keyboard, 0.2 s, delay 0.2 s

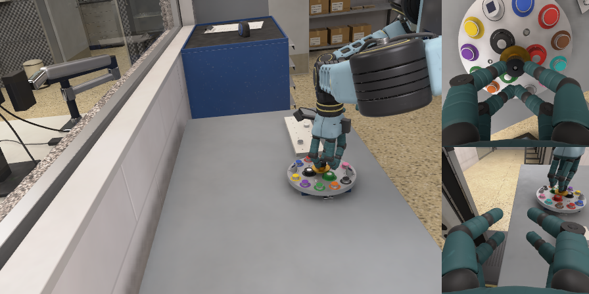R 348 421 1009, 7 27 -96, -100 0 -7, 30, tips 19 -23 131, 19 23 131, -19 23 131, -19 -23 131. L 215 469 762, 0 100 0, 64 0 77, 18, tips 19 17 129, 19 -17 130, -19 -6 130, -19 4 130. Base. Camera 531, -5 46 89, 99 11 0

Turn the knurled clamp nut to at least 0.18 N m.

R> x1 L> a2 s1 e8 x15
